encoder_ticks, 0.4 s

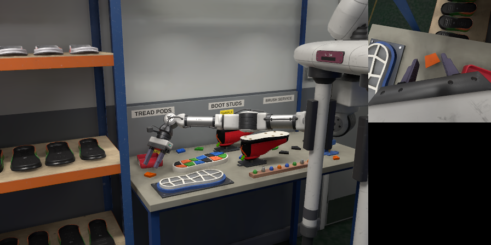R joints -42 81 -75 29 -74 71 -66, 551 697 55, -39 48 -79, 77 64 1, 56. Torso joints 631. Base. Camera -907 768 597, 96 -15 -23, -16 -99 -2
1571,2971,1198,2381,1208,2858,1300,56,631,0,0,2048

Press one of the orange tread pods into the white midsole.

1469,2994,1216,2175,1236,2907,1169,56,630,0,0,2048
